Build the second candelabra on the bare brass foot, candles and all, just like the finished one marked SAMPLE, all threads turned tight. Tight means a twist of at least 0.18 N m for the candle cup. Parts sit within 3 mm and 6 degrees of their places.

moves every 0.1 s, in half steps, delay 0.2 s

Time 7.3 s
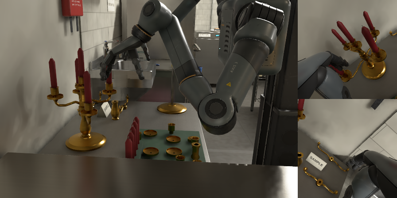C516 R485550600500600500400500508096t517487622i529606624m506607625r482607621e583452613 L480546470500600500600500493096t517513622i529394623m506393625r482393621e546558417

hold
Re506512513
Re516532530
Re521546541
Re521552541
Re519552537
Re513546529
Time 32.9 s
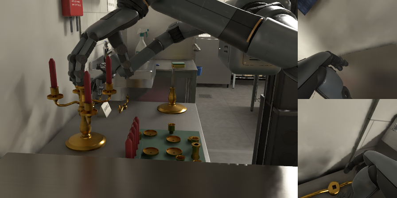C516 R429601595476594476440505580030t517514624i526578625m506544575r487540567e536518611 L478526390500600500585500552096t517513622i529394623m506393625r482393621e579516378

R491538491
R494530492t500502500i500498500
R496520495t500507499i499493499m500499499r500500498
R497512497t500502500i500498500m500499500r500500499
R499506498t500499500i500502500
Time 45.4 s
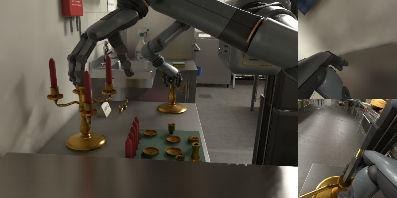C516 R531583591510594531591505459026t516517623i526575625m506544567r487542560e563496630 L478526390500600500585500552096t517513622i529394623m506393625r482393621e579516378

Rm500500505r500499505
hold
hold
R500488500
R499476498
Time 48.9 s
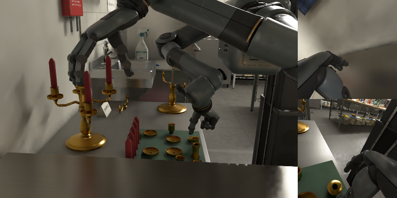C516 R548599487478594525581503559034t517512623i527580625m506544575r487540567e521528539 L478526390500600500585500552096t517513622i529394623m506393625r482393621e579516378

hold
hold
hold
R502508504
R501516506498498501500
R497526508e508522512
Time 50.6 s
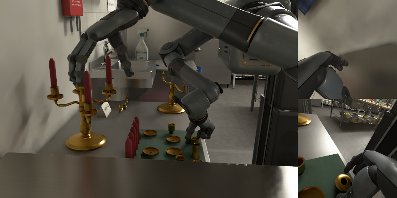C516 R546610490477594524581504559030t517514623i526578625m506544575r487540567e525537543 L478526390500600500585500552096t517513622i529394623m506393625r482393621e579516378

Rt500506499i500496499m500500499r500500499
Rt500511498i499492498m500500497r500500497
R501502502t501516497i499488497
Rm500500497r500500497
Rt501515498i499489498m500500497r500500497
Rm500500497r500500497
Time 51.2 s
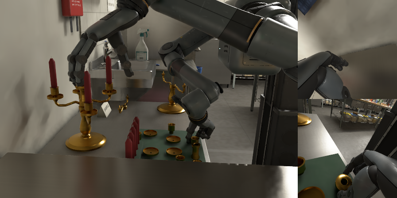C516 R546610490477594524580505559020t517520623i526569624m506544572r487541564e525537543 L478527390500600500585500552096t517513622i529394623m506393625r482393621e579516378

Rt501515497m500500497r500500497
Rt501516497i499488497m500500497r500500497
hold
Rm500500497r500501498
hold
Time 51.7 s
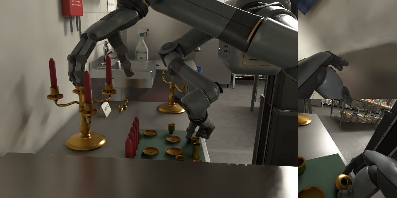C516 R545610490477594524581505559020t517520623i526569624m506544567r487541559e525537543 L478527390500600500585500552096t517513622i529394623m506393625r482393621e579516378

hold
R503498501m500501498r500501499
R503492501
R501484502t502513498i499490498r500501499
R498478501t503508499i500494499
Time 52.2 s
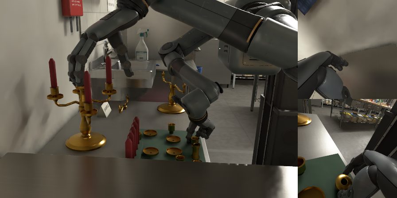C516 R546610490477594524581505559020t516521623i526569624m506545564r487542557e525537543 L478527390500600500585500552096t517513622i529394623m506393625r482393621e579516378

R498472501500504500500t503506500i500495499e485476500
R499468503500508500500t502507499i499493498m500499501e478462499
R498464510500510500500t501509499i499492498e476454505
R498462514500510500500t501510498i499490498e476454511
R497458521500512500500t502512498i499489498e479464525
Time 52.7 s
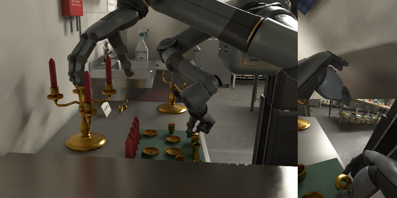C516 R546603491478594525583505556020t517521624i526570625m506545564r486543557e520530545 L478526390500600500585500552096t517513622i529394623m506393625r482393621e579516378

R496456528502516499500t503513498i499488497m500501499e483476539
R493456536502516499500t503514497i499486496
R491456542502518499500
R491456548502520499500e482454557
R489454553500522500500e482438561
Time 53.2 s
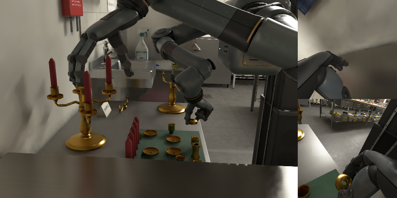C516 R544591499481594527589505545020t516521624i526570625m506545563r486543557e516522556 L478526390500600500585500552096t517513622i529394623m506393625r482393621e579516378

R488452560500524500500
R488454565502524499500
R487454572502526499500
R485454577502528499500
R483454583502528499500
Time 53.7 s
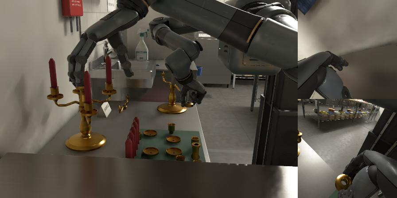C516 R541579515488594531597505525020t516521624i526570625m506545563r486543557e514509577 L478527390500600500585500552096t517513622i529394623m506393625r482393621e579516378

R484452589502530499500
R483454592502532499500e556450608
R482456594502532499500e570448600
R481456597502532499500e580450593
R482458599502532499500e592452585
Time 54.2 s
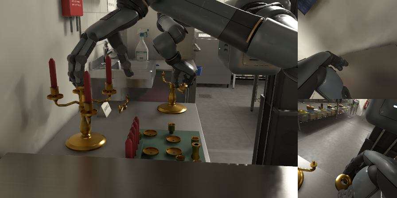C516 R537566538497594533600505496020t516521624i526570625m506545563r486543557e528497606 L478526390500600500585500552096t517513622i529394623m506393625r482393621e579516378

R481460597502534499500e598452574
R481462597502534499500
R479462598502536499500
R483468596502536499500
R484472584502532499500
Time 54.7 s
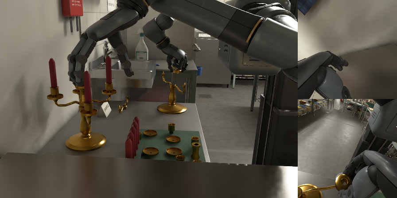C516 R532555565507594532594504465020t516521624i526570625m506545563r486543557e555485625 L478526390500600500585500552096t517513622i529394623m506393625r482393621e579516378

R486478570502530499500
R488488550502526499500
R492496530502522499500
R496500515
R498502505
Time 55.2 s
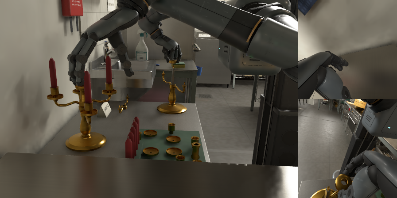C516 R529549583516594529581504442020t516521624i526570625m506545563r486543557e568482629 L478526390500600500585500552096t517513622i529394623m506393625r482393621e579516378

R500502500
R499502498
R499502498
R500502500
hold
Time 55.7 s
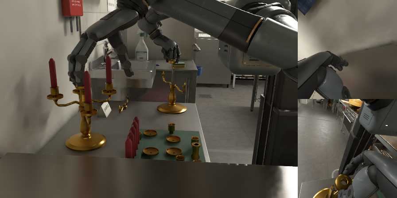C516 R529550585518594529578504438020t516521624i526570625m506545563r486543557e569482629 L478526390500600500585500552096t517513622i529394623m506393625r482393621e579516378

hold
hold
R502498504
R504498509
R506500513501502502500t504515497
R508502516
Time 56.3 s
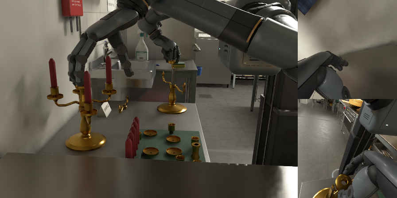C516 R529550586518594529578504438020t516521624i526570625m506545563r486543557e570482629 L478526390500600500585500552096t517513622i529394623m506393625r482393621e579516378

R507506519
R507508519
R503514512
R502516504501498502500
R500516500
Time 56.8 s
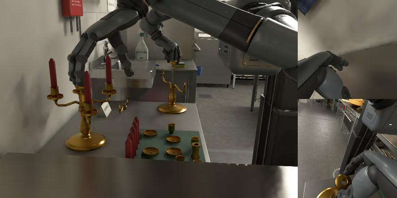C516 R530552590517594529577505437020t518521624i526570625m506545563r486543557e574481630 L478526390500600500585500552096t517513622i529394623m506393625r482393621e579516378

R500514500
R500510500
R500508500
hold
hold
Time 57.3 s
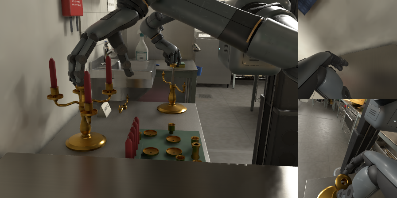C516 R530556591516594529578506438020t518521624i526570625m506545563r486543557e573482630 L478526390500600500585500552096t517513622i529394623m506393625r482393621e579516378

hold
R501500497497500499500
hold
R499504498499500498500
R500506500t502515497
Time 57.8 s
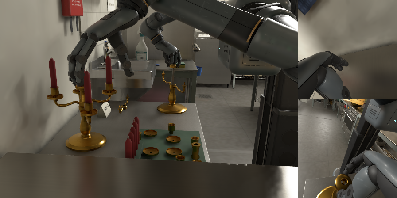C516 R530556590517594528578505438020t518521624i526570625m506545563r486543557e573482630 L478526390500600500585500552096t517513622i529394623m506393625r482393621e579516378

R500508500
R500508500
hold
hold
hold
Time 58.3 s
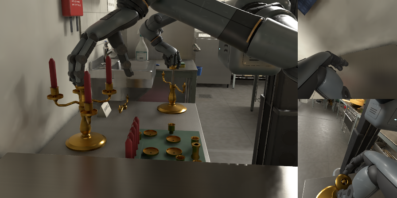C516 R530558590517594528578504438020t517521624i526570625m506545563r486543557e572483630 L478526390500600500585500552096t517513622i529394623m506393625r482393621e579516378

R500510500
R500524500
R500540500
R500550500
R502552499e485512500
R502548499e484512499
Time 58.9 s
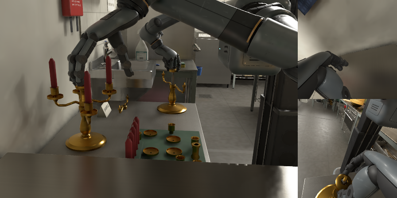C516 R530565590518594528578504438020t517521624i526570625m506545563r486543557e569486630 L478526390500600500585500552096t517513622i529394623m506393625r482393621e579516378

R500540500e486510498
R502532499e488514499
R499522498
R500518500t501511498i499490497
R500510500t501504499i500497499
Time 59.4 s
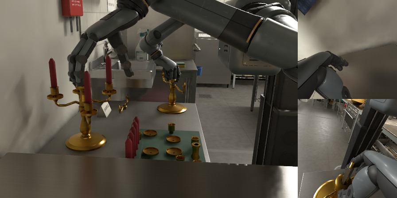C516 R530576590518594528578504438020t517521624i526570625m506545563r486543557e565489630 L478526390500600500585500552096t517513622i529394623m506393625r482393621e579516378

Rt500499500i500501500
Rt500499500i500501500
Rt500498500i500501500
Rt500498500i500502500
Rt500494500i500506500m500499502r500499502
Ri501506500m500499506r500499505
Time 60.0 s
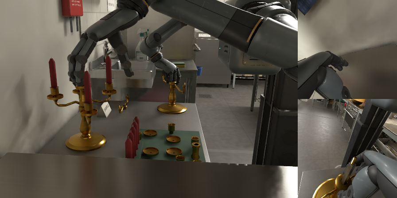C516 R530578590517594528578504438024t517518624i526572625m506545563r486543557e565490630 L478526390500600500585500552096t517513622i529394623m506393625r482393621e579516378

Rm500498507r500498506
Rt500499500i500502500m500499507r500498506
Rm500500505r500499505
Rm500501504
Rr500500502
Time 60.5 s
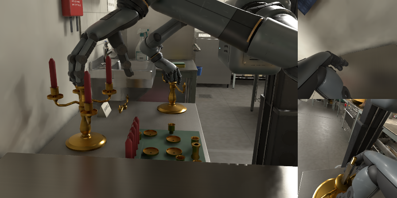C516 R530578590517594528578504438031t517513624i526578625m506543572r487540565e565490630 L478526390500600500585500552096t517513622i529394623m506393625r482393621e579516378

hold
hold
R500488500
R498476496t500501500
R484478479498490501500i500499500
R466488459498480501500
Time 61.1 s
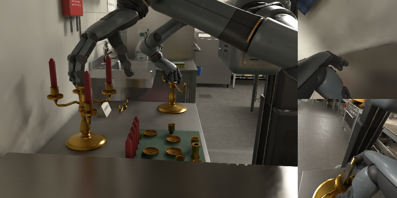C516 R530577590517594528578504438031t517513624i526579625m506544575r487540566e565490630 L478526390500600500585500552096t517513622i529394623m506393625r482393621e579516378

R445500442498476501500
R427510432498474501500
R416518437498472501500e402538450
R410520447498472501500e408534443
R405522467498472501500e420532440 Le500502500
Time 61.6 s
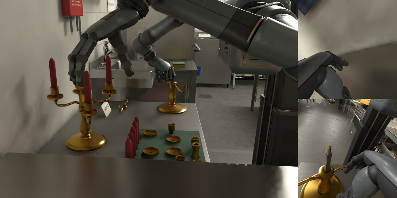C516 R519575579512595529587504452030t517514624i526578625m506544575r487540566e551495625 L478526390500600500585500552096t517513622i529394623m506393625r482393621e579516378

R400526484496470502500e432532439
R400528508497470503500e445528444
R402530527497470503500e457526449
R408532544499472503500e468526455
R416534556498474501500e474524457
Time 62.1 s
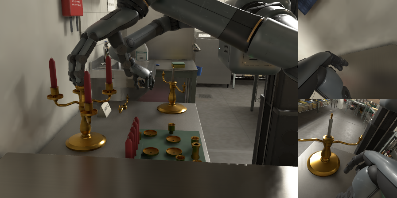C516 R490583572503596529598503479030t517514624i526578625m506544575r487540566e528505606 L478527390500600500585500552096t517513622i529394623m506393625r482393621e579516378

R432534558498476501500
R448532550499480503500
R467526537499484503500
R483520525499488503500
R494514516501494502500
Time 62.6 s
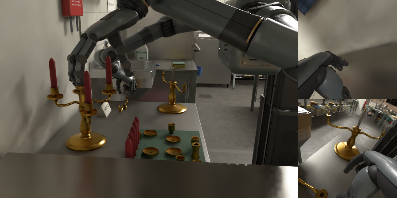C516 R472591584498596527600503499030t517514624i526578625m506544575r487540566e523511597 L478527390500600500585500552096t517513622i529394623m506393625r482393621e579516378

R499510507
R501506502
R501504502
hold
hold
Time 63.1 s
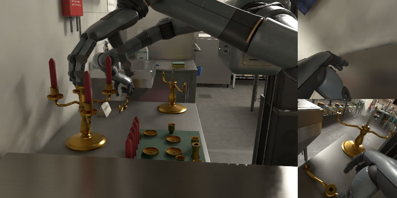C516 R469594587496596526600503504030t517514624i526578625m506544575r487540566e522513595 L478526390500600500585500552096t517513622i529394623m506393625r482393621e579516378

hold
R499508503
R500518504
R500532509
R499544512498498501500
R497548512
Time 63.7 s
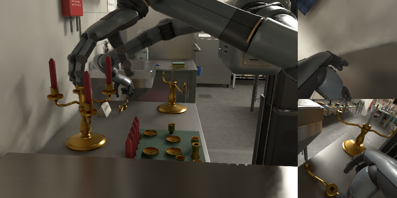C516 R469596588496596526600503504030t517514624i526578625m506544575r487540566e522514594 L478526390500600500585500552096t517513622i529394623m506393625r482393621e579516378

R498548514
R497542512
R500534509t500502500i500499500
R499524507t500505500i500496500
R500516504t500502500i500499500
